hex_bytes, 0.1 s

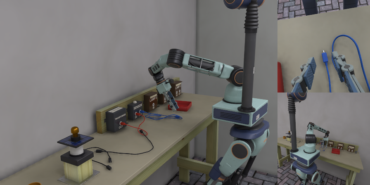R 218 631 1973, 45 87 -20, -42 1 -91, 41. Base. Camera 704, -1 26 97, 100 3 0

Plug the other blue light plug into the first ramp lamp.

7C87FA8A47D97F5813BB7800800800
